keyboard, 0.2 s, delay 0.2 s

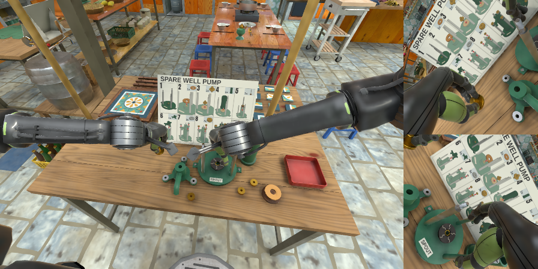R 66 478 354, 18 98 6, -30 0 95, 74, tips 15 2 124, 24 91 125, 6 91 125, -10 40 66, -21 39 59. L -150 472 367, -16 98 7, -31 2 -95, 5, tips 15 -37 124, 23 -58 125, 6 -57 125, -10 -42 56, -22 -42 51. Base. Camera 629, 0 74 67, 100 0 0

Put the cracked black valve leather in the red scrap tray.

R> f28 w10 L> x5 thumb -1 1 1
